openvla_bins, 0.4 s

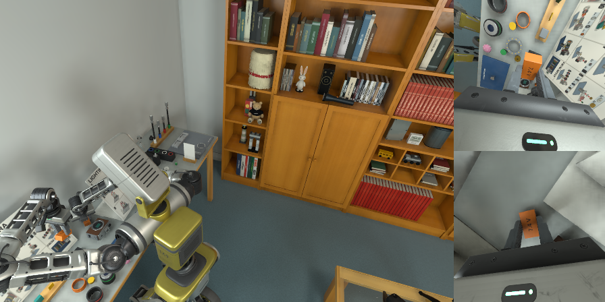R -751 361 1437, -22 55 80, 83 -32 45, 30. L -669 326 1103, -4 78 62, -98 -14 11, 30. Base. Camera 1227, 3 -78 -62

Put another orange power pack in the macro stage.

129 97 104 128 128 128 47 128 128 128 128 128 128 47 128 128 128
